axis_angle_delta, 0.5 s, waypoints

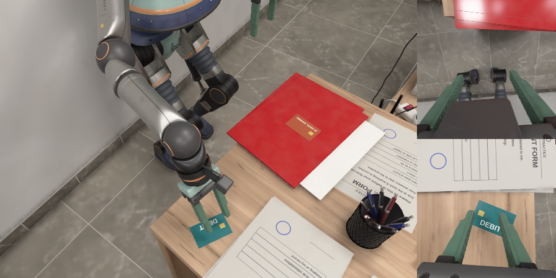R 597 -543 815, 38 -6 -92, -19 -98 -1, 42. L 407 -61 970, 0 0 -100, 0 -100 0, 80. Camera 771 -778 1499, -37 47 -80, 80 60 -3

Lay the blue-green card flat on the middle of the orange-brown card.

right position: 0.0 -0.8 -1.2; rotation: -0.64 -0.76 -0.11 0.7
left position: 0.0 0.0 0.0
